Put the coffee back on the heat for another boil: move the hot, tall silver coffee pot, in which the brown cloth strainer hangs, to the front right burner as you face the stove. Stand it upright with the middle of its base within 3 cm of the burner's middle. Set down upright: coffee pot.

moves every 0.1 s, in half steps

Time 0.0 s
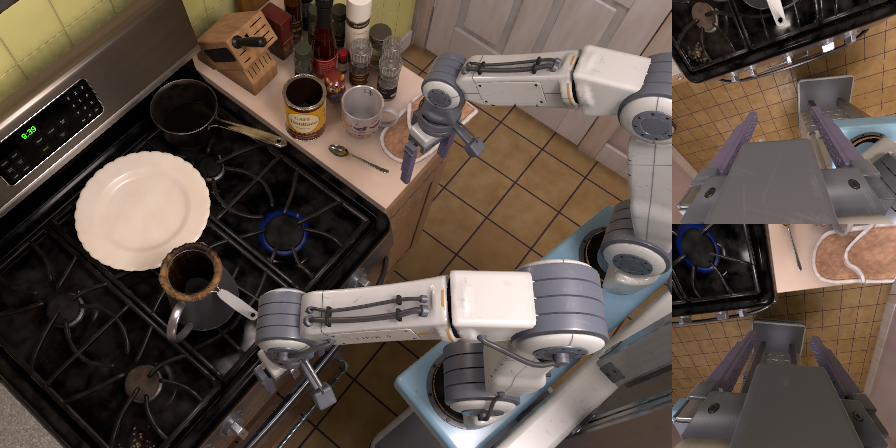C565 R549752399500600500579500562080e609658369 L492738301500600500579500562080e562653299

hold
R500496500 L500496500
R500484500e500484500 L500484500e500484500
R500468500e500468500 L500468500e500468500
R500452500e500454500 L500452500e500454500
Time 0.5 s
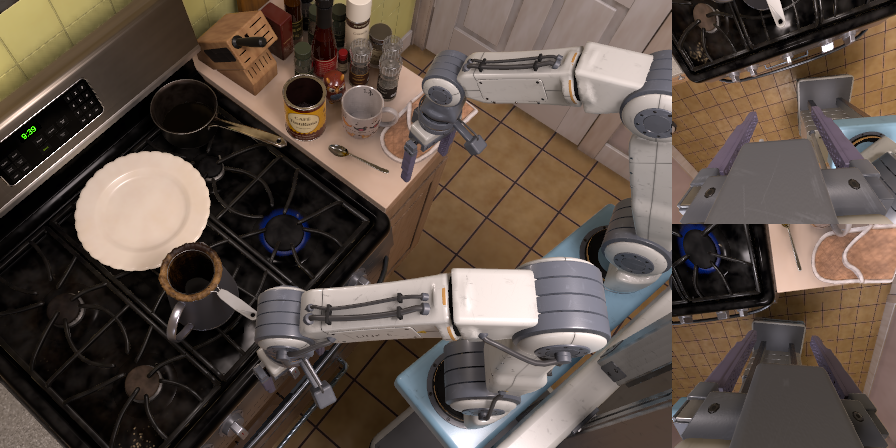C565 R549750399500600500579500562080e609656369 L492736301500600500579500562080e562650299

R500440500e503448498 L500440500e503450500
R500438500e503448498 L500438500e503448500
R502442499e502448499 L500442500e502448499
R500450500e500448500 L500450500e500448500
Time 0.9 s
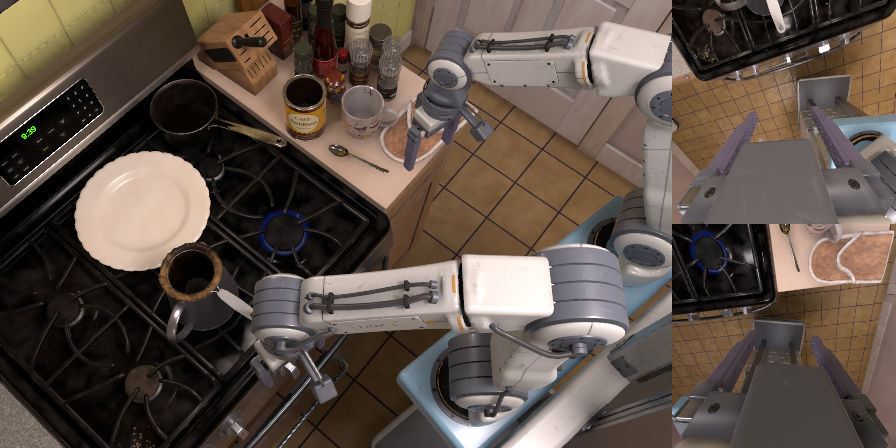C565 R549739398500600500579500562080e609647369 L492725301500600500579500562080e563642299

R500450500e500448500 L500450500e500448500
R500448500e500448500 L502448499e500448500
R500448500e500448500 L500448500e500448500
R500450500e500448500 L500450500e500448500
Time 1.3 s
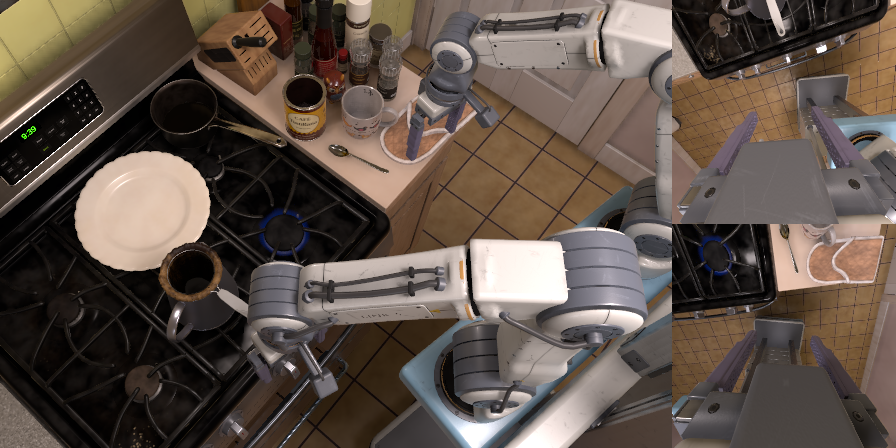C565 R549730399500600500579500562080e609637369 L492716301500600500579500562080e563632299

R500452500e498448501 L500452500e500448500
R500458500e497450502 L500458500e497448500
R500470500e497460502 L500470500e496458501
L500486500
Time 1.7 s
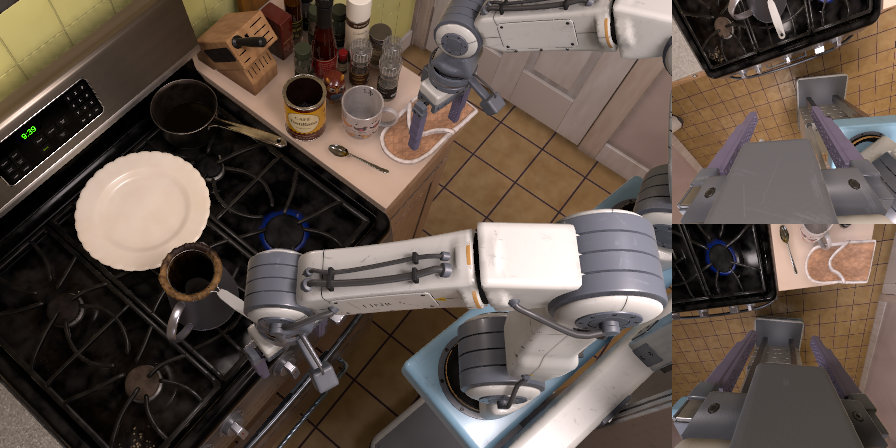C565 R549723399500600500579500562080e609629369 L492709301500600500579500562080e562624299

hold
hold
hold
R511498505 L493506500500502503500
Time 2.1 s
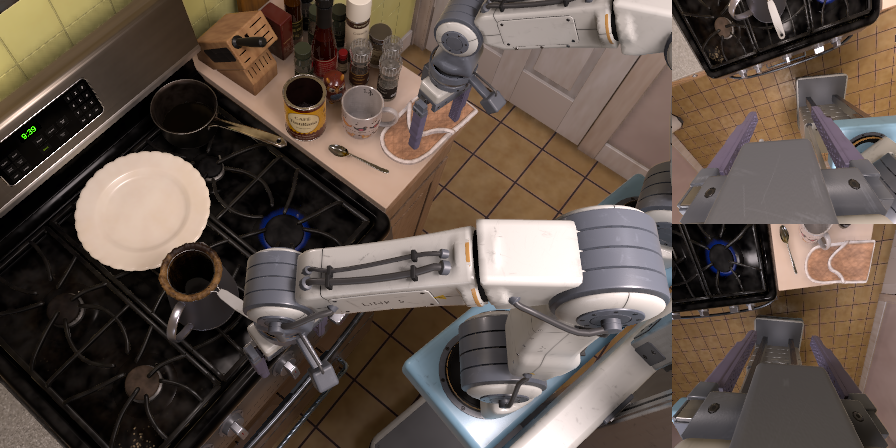C565 R549722399500600500579500562080e608628369 L492708301500600500579500562080e562623299

R525500511 L484516502499506506500
R549500524 L467534502497514510500
R573500536 L452552502495520514500
R595498547 L435576502494528519500
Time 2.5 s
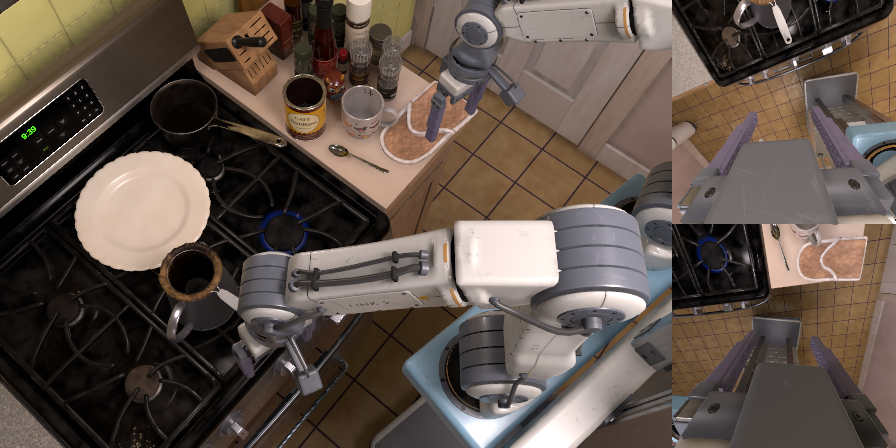C565 R558722403500600500579500562080e613627369 L486715302494600498583506555080e558623299

R610498554 L424594500493534525500
R609498552 L421610500493538527500
R598500548 L421618500491542529500
R575500535 L430624501492544530500
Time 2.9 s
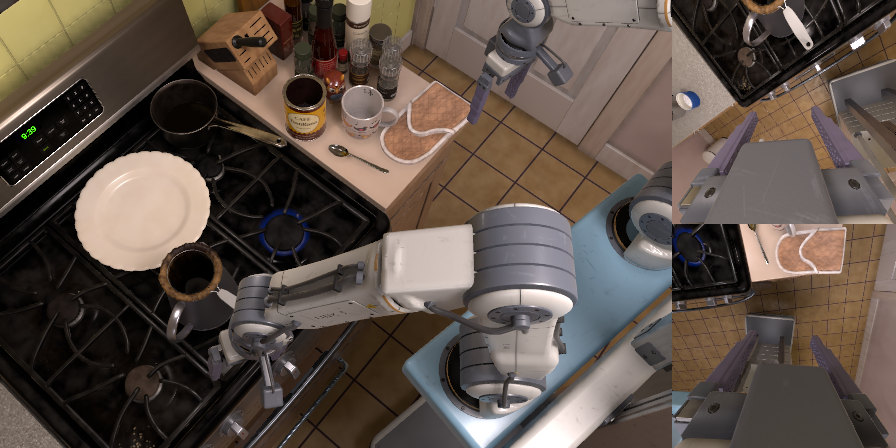C565 R576722412499600500579501562080e622624367 L472734302478597497592522533080e544625300

R551500523 L435628502493546532500
R527500513 L446630504495546533500
R511500505 L453632507496546535500
L462628512498548538500
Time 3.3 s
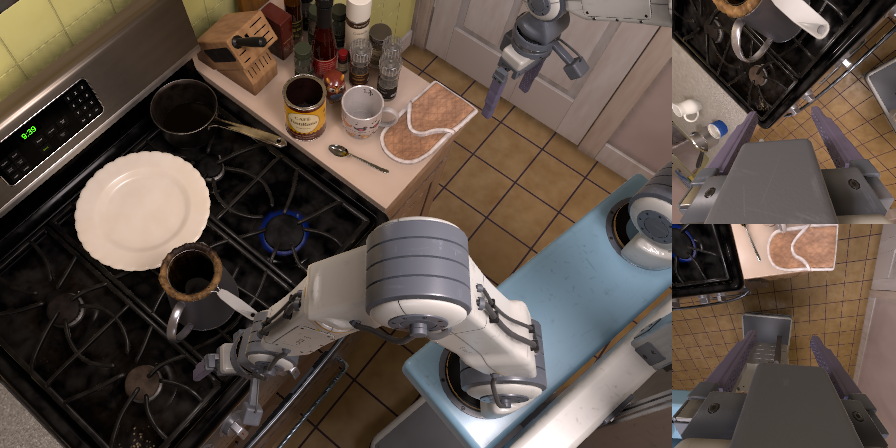C565 R581722414500600500578500562080e625624367 L462758303459591503591540507080e524632300

L468620518499548543500
L471604525502546548500
L473588531504542554500
L469566539506538563500
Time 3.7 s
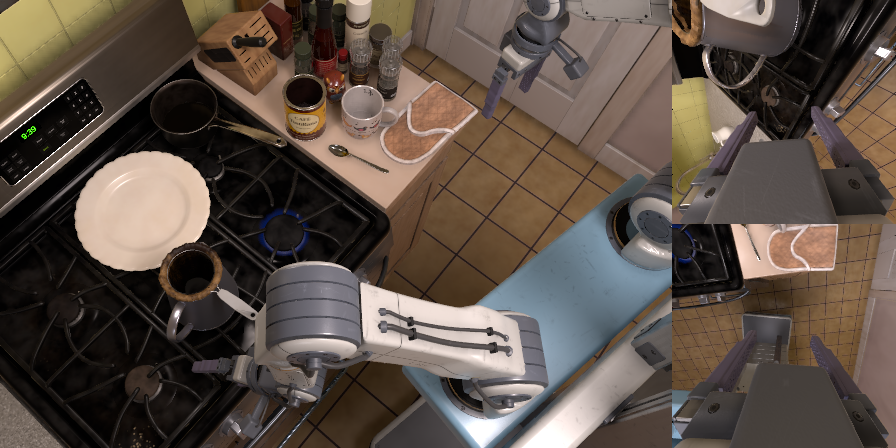C565 R581722414500600500578500562080e625624367 L457776307438576518575565484080e500650297

L468546545506534567500
L466524549507530574500
L467506546508524576500
L475492540507518571500
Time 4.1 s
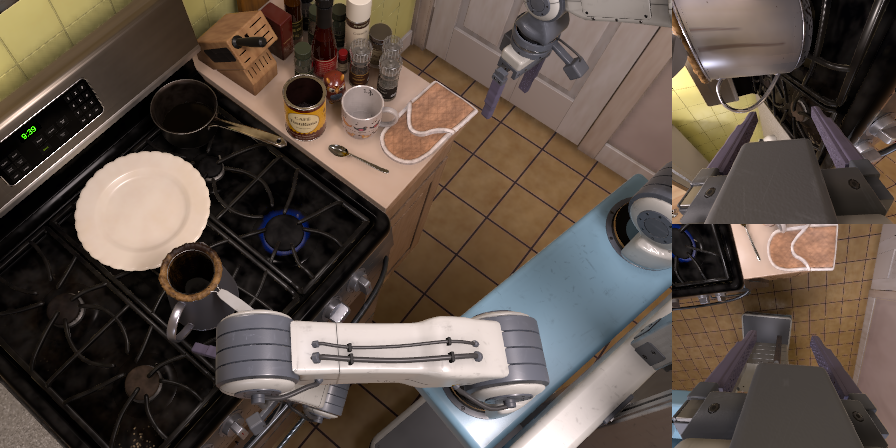C565 R581722414500600500579500562080e625624367 L451780316416543533537590477080e484679293

L482486533507512561500
L490484524505508545500
L494488516504504529500
L497492510502502516500
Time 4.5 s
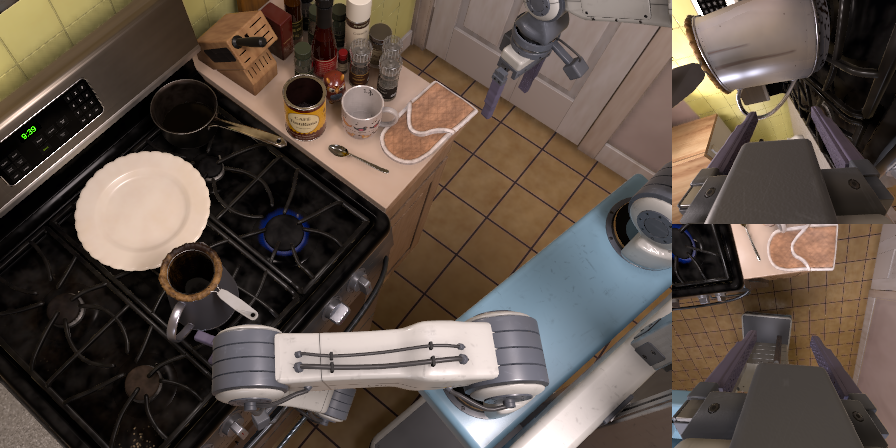C565 R581722414500600500579500562080e625624367 L449778320410520538512597478080e480697294

hold
hold
hold
L494500502500500500490
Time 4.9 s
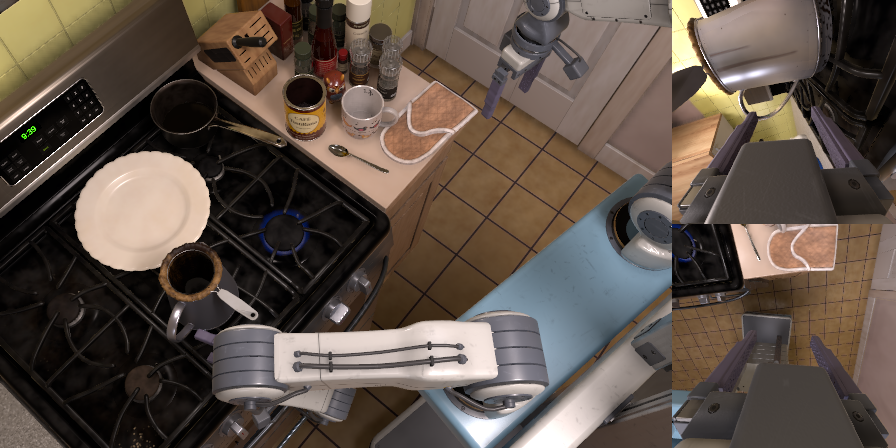C565 R581722414500600500579500562080e625624367 L449778320409518538510597478080e480698294

L486500505500500500486
L472502513
L460506519
L447510526
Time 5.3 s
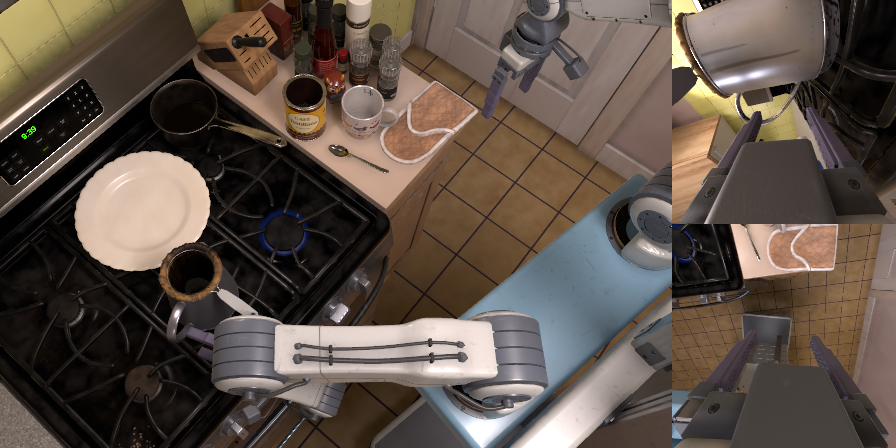C565 R581722414500600500579500562080e625624367 L444778322409518538510597478066e480697297

L438510527
L440510526
L448508523
L462508515
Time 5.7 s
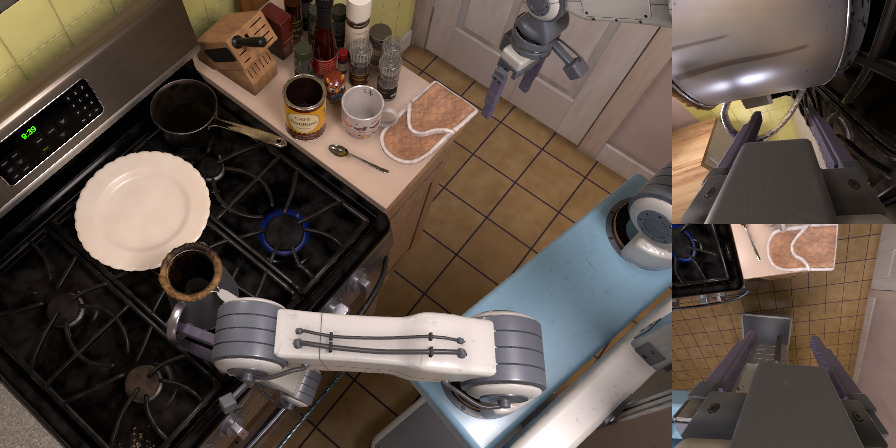C565 R581722414500600500579500562080e625624367 L434780327409518538510597478066e480697303

L475504510
L486502505
hold
hold
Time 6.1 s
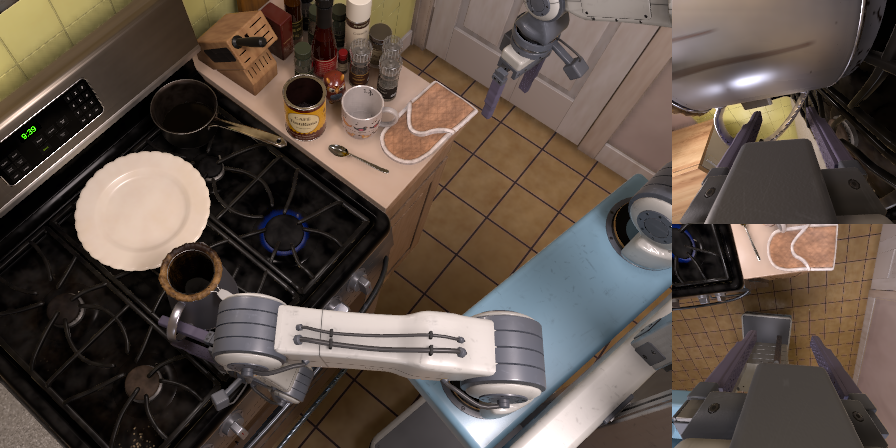C565 R581722414500600500579500562080e625624367 L431781328409518538510597478066e480697304

L500500500500500500460
L500500500500500500460
L500500500500500500460
L500500500500500500472
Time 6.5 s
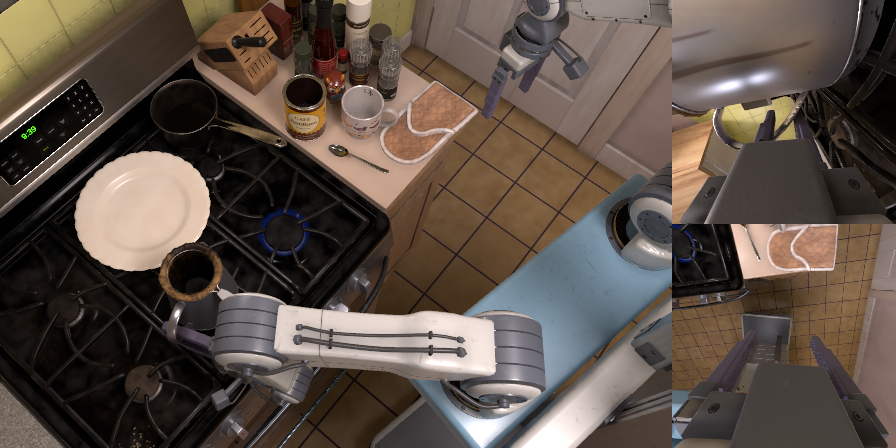C565 R581722414500600500579500562080e625624367 L431781328409518538510597477025e480697304

hold
L500494500
L500488500
L500480500
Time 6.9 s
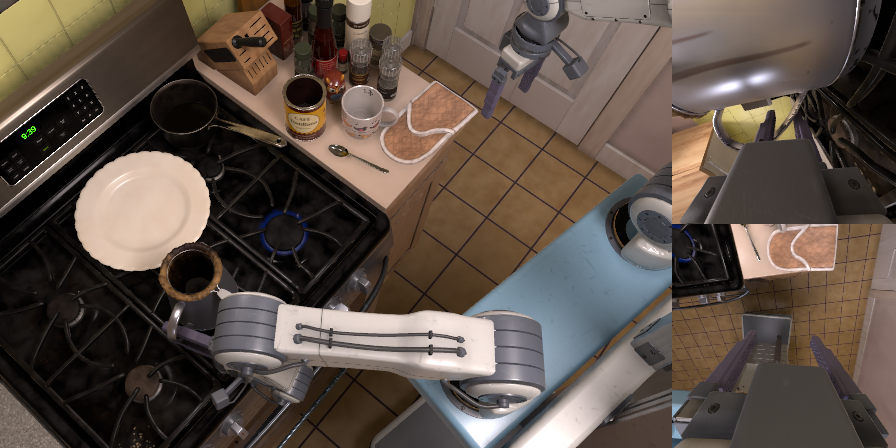C565 R581722414500600500579500562080e625624367 L431781328409519538510596476024e480696304

L500470500
L500464500
L502464499
L500464500
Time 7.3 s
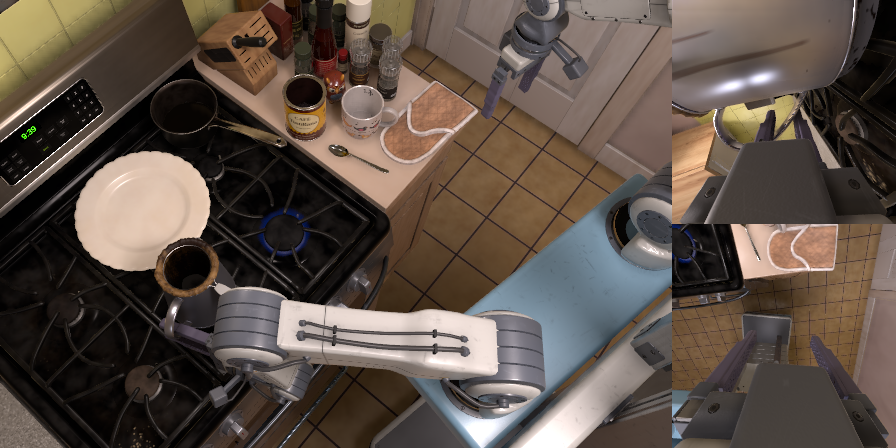C565 R581722414500600500579500562080e625624367 L431776328409519538509596475024e481692304

L502472499
hold
hold
L500494500
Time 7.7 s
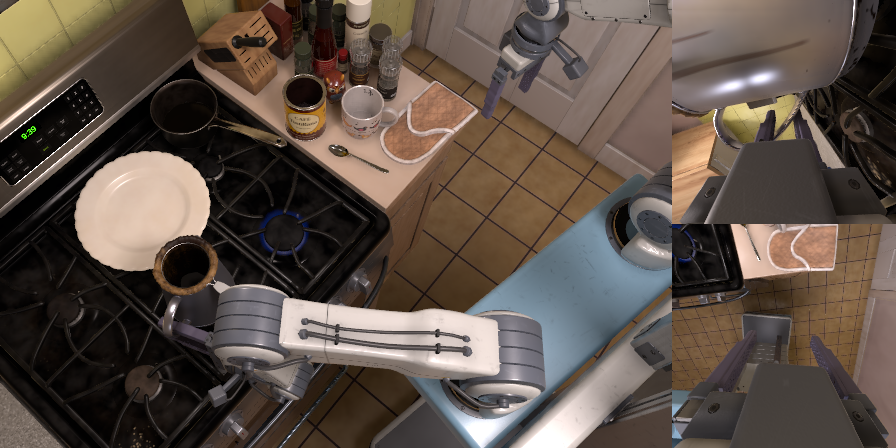C565 R581722414500600500579500562080e625624367 L431774328409519538509596475024e481689304

L501494502509500499500
L501494502510500497500
hold
L502496499510500497500
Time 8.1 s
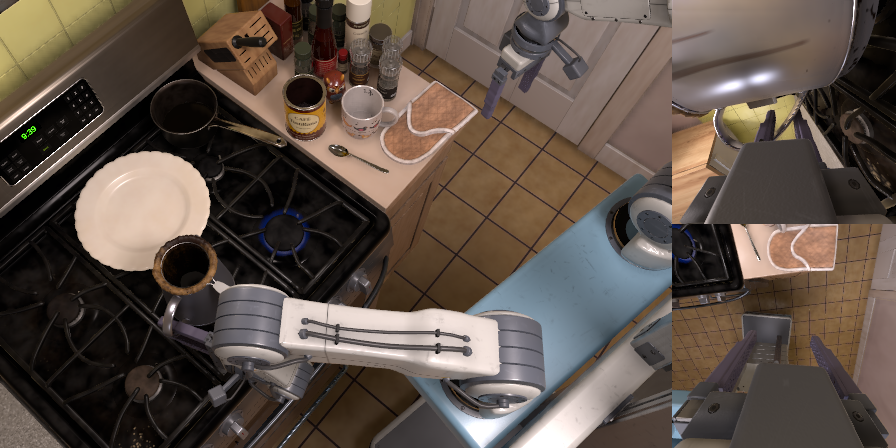C565 R581722414500600500579500562080e625624367 L431773328409518538510597476024e481689304

hold
hold
hold
L506494505
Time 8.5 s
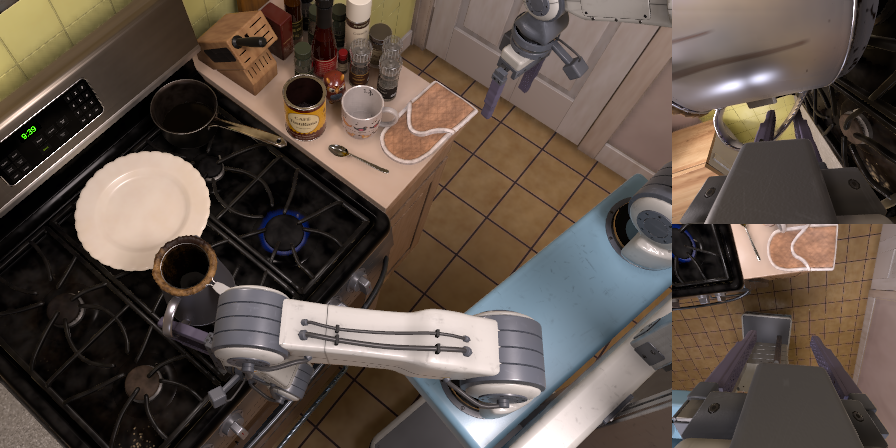C565 R581722414500600500579500562080e625624367 L431773328409518538510597477024e481689304

L513492511509498499500
L524490522509496499500
L536488533507496500500
L549488548506494498500
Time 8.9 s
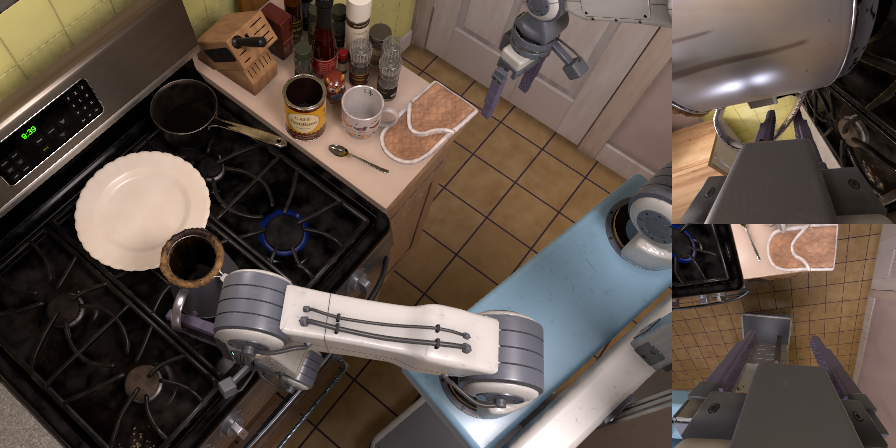C565 R581722414500600500579500562080e625624367 L436773332408518536510597478024e482689309

L562490559506492498500
L571490567506490498500
L579492572504490499500
L581492575506490501500
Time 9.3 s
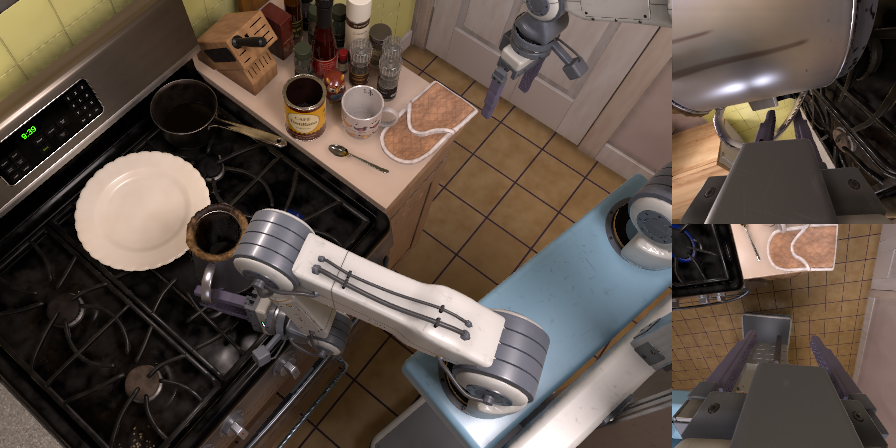C565 R581722414500600500579500562080e625624367 L448772343407519530512597478024e487689330

L582494576506490501500
L582496576507490500500
L582500576506490498500
L579504572506492498500
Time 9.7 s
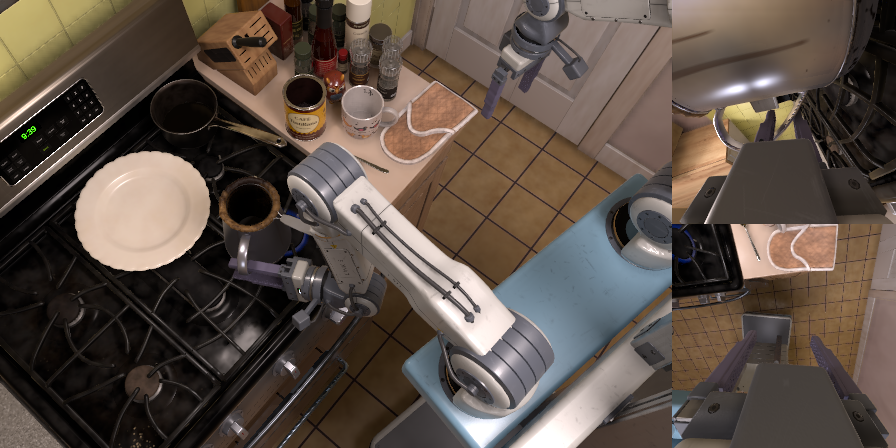C565 R581722414500600500579500562080e625624367 L462772357405519524513597478024e504691356

L572512566507492500500
L553524550507494500500
L536532533
L519534516
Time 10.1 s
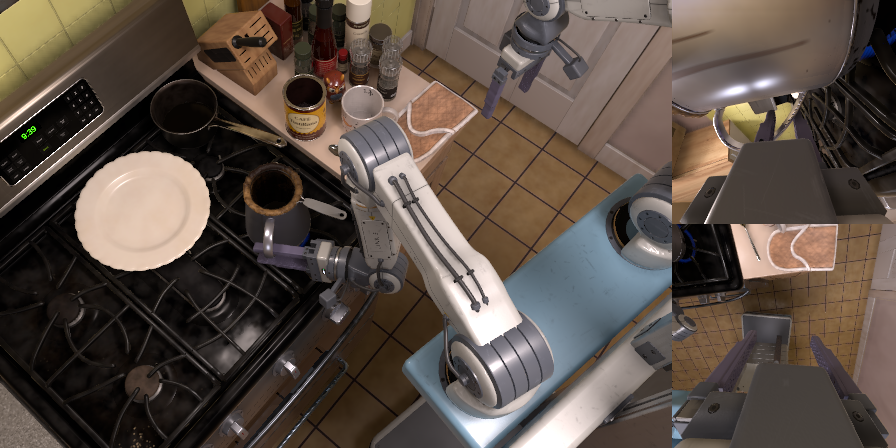C565 R581722414500600500579500562080e625624367 L471777365404518521514597478024e521694370

L507526507
L502520503
L501512502
L502506499
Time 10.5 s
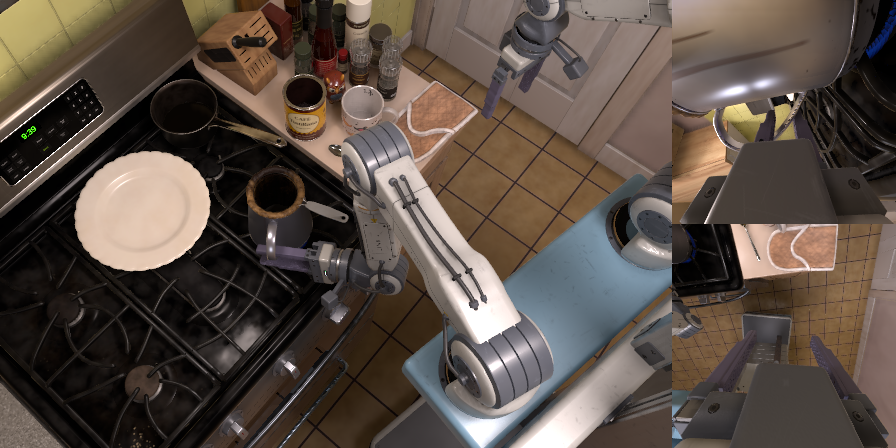C565 R581722414500600500579500562080e625624367 L471781366404518521513597479024e522699371

hold
hold
hold
hold
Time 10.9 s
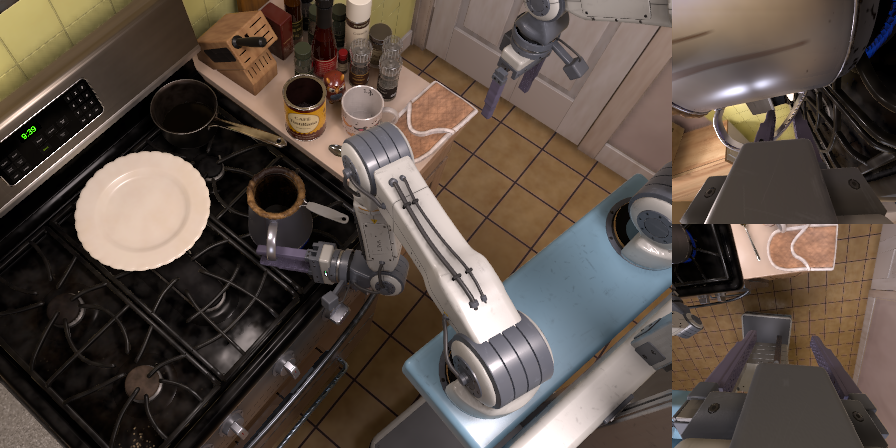C565 R581722414500600500579500562080e625624367 L472781366404518521513597479024e522700371

L501500502
hold
L501500502
hold
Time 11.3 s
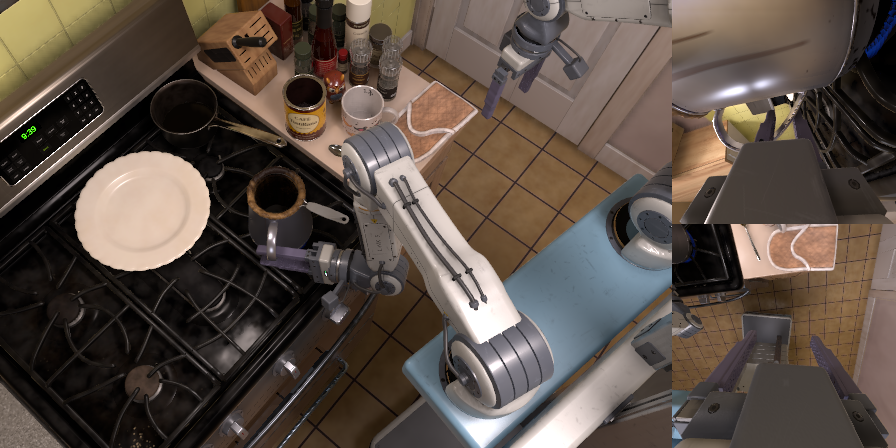C565 R581722414500600500579500562080e625624367 L472781366404518521514597479024e522700371

L501504502497500500540
hold
L500502500500500500500
hold
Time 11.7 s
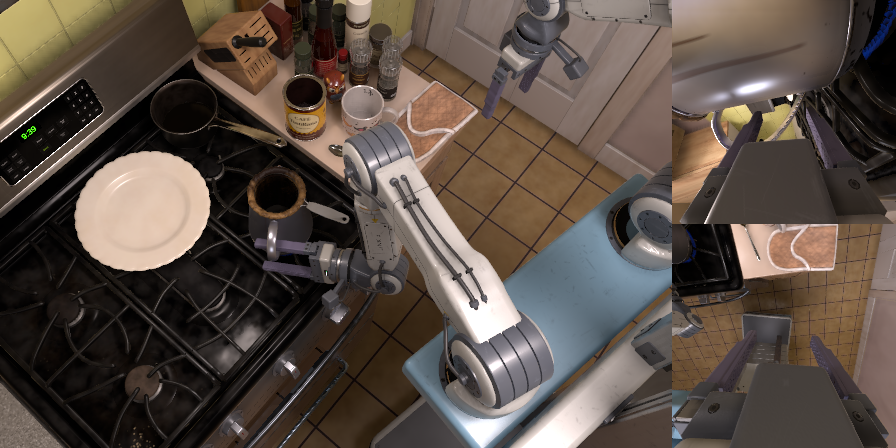C565 R581722414500600500579500562080e625624367 L472782366404518521513597478064e523700371

L502498499
L508496497
L519492496
L536490492
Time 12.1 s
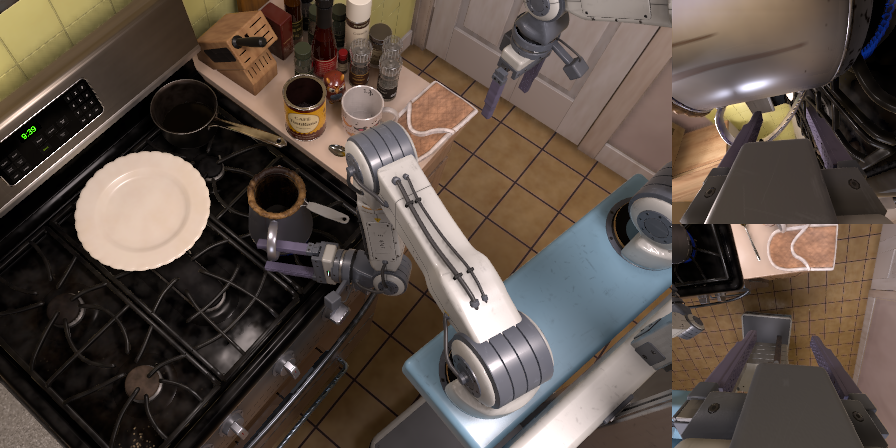C565 R581722414500600500579500562080e625624367 L474781365404518521513597479064e524700372

L552488487
L569486483
L579482480500500500516
L584476479
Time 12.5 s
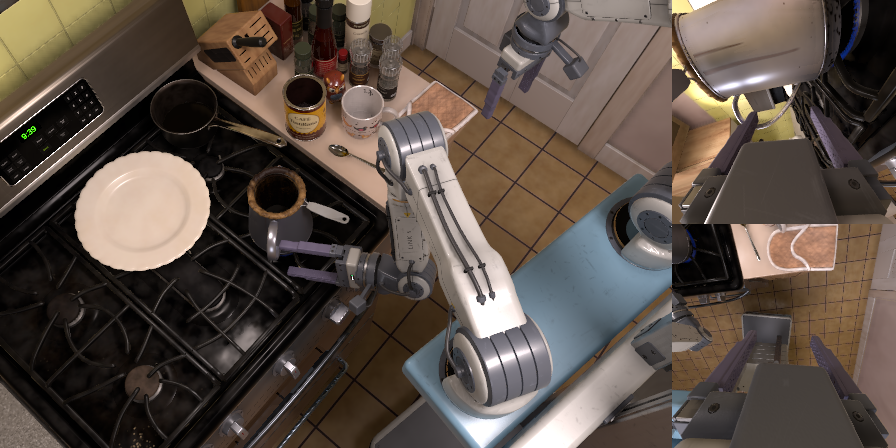C565 R581722414500600500579500562080e625624367 L486778363404518521514597479080e536700377

L580472477
L568470478
L552472480
L535478487
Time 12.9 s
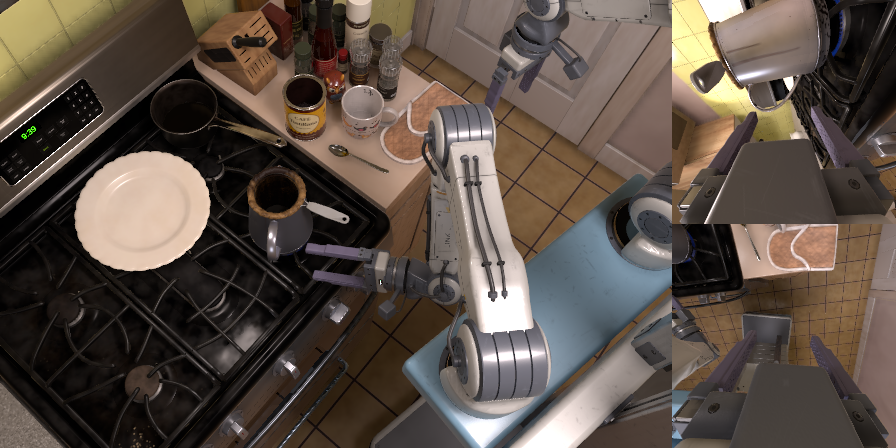C565 R581722414500600500579500562080e625624367 L497773359404518522514597479080e554698381

L520486490
hold
hold
hold
